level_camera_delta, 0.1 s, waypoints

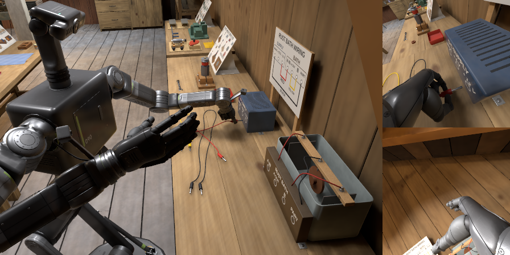R -58 317 530, 49 -9 87, 77 -43 -48, 96, tips 15 -12 123, 21 106 124, 4 106 125, -13 107 122, -28 104 102. L 197 796 1255, 37 92 -11, 14 -17 -98, 3, tips 19 -33 107, 19 -56 108, 7 -46 62, -10 -43 56, -22 -42 51. Base. Camera 840, -2 55 84, 100 3 0

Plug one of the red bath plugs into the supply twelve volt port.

R501500500501500500500 L514499500500502500498t501489494i501508495m500500500r500500500l501501500 B500500500
